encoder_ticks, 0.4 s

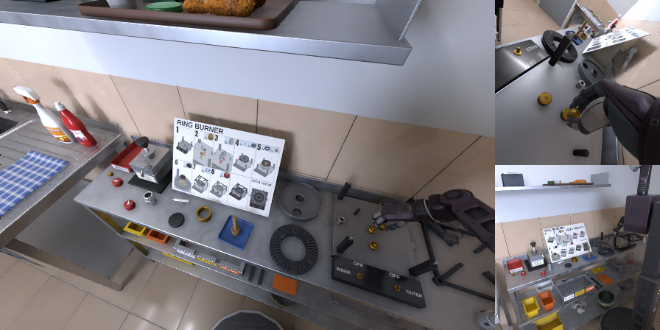R joints 47 63 -68 51 127 -68 -104, 432 -425 75, 0 0 -100, 31 95 0, 12, tips 13 26 104, 20 50 105, 5 49 105, -8 35 47, -18 35 42. Torso joints 811. Base. Camera 130 0 681, 67 4 -74, 5 -100 0
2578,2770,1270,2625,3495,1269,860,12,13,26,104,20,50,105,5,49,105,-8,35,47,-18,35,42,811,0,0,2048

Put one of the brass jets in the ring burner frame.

2609,2705,1265,2535,3460,1197,780,0,14,38,100,19,46,103,5,45,103,-8,35,47,-18,35,42,811,0,0,2048
